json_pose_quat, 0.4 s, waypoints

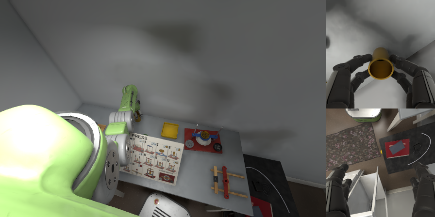R 206 -560 262, 0 0 -100, 100 1 0, 126, tips 18 -74 147, 18 74 147, -18 74 147, -18 -74 147. L 535 507 72, 1 0 -100, 43 91 1, 34, tips 19 25 147, 18 -25 147, -18 -26 147, -18 27 147. Base. Head 28 50. Camera 101 36 875, 56 30 -77, 47 -88 0
{"right": {"position": [0.206, -0.560, 0.262], "rotation": [0.000, 0.704, 0.710, -0.001], "gripper": 0.126, "thumb": [0.018, -0.074, 0.147], "index": [0.018, 0.074, 0.147], "middle": [-0.018, 0.074, 0.147], "ring": [-0.018, -0.074, 0.147]}, "left": {"position": [0.535, 0.507, 0.072], "rotation": [0.003, 0.218, 0.976, 0.002], "gripper": 0.034, "thumb": [0.019, 0.025, 0.147], "index": [0.018, -0.025, 0.147], "middle": [-0.018, -0.026, 0.147], "ring": [-0.018, 0.027, 0.147]}, "base": [0.000, 0.000, 0.000], "head": [0.488, 0.875]}

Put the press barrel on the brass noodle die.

{"right": {"position": [0.206, -0.560, 0.263]}, "left": {"position": [0.536, 0.504, 0.100], "gripper": 0.015, "thumb": [0.018, 0.009, 0.141], "index": [0.018, -0.004, 0.140], "middle": [-0.018, -0.003, 0.139], "ring": [-0.018, 0.003, 0.139]}, "head": [0.486, 0.875]}
